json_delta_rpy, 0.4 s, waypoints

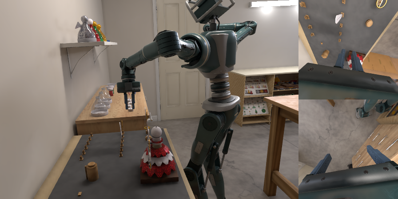R 248 -397 1186, 0 0 -100, 0 100 0, 110. L 213 524 1013, -22 24 -95, -72 -69 -1, 20. Base. Camera -484 1193 1306, 63 -73 -26, -77 -64 -5

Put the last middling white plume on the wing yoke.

{"right": {"position": {"x": -0.1, "y": -0.1, "z": 0.0}}, "left": {"position": {"x": 77.5, "y": 0.1, "z": -71.3}, "rotation": {"roll": -14.3, "pitch": -13.3, "yaw": 3.0}}, "base": {"forward": 0.1, "left": -0.1, "turn_left": 0.0}}
